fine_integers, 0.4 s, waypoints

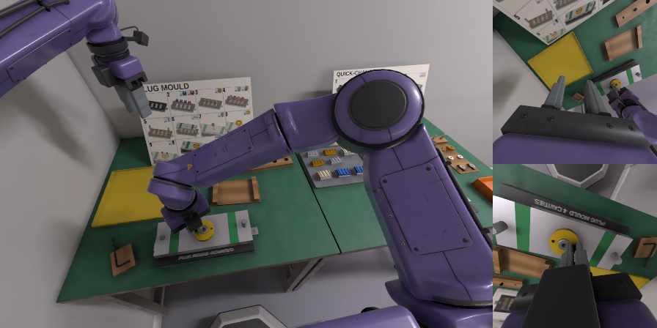R 374 86 86, 0 0 -100, -46 89 0, 8. L 599 180 321, 0 0 -100, -65 -76 0, 38. Base. Camera 128 -13 596, 66 -11 -74, -17 -99 0
37377,8639,8593,-7488,30500,26,780,59927,18018,32115,29459,-10883,75,3758,0,0,0

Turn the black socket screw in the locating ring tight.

37355,8662,8570,8056,30339,12,0,59860,17966,32173,29458,-10882,81,3758,-2,0,-3
